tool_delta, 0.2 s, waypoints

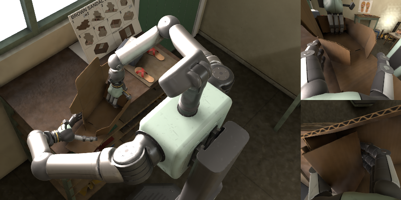R -48 1488 1047, 2 100 3, -62 4 -78, 40, tips 0 -39 145, 23 23 144, 0 19 145, -23 19 145. L -184 1467 867, 85 20 49, 50 0 -86, 126, tips 0 79 143, 23 -79 144, 0 -77 145, -23 -78 145. Base. Camera 2348, 7 81 58, 100 -8 0

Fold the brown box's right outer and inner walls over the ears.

R502496511502501501504t500500500i500504502m500504502r500500502 L499504505504500499500t500502499i500499499m500499499r500499499 B500500500
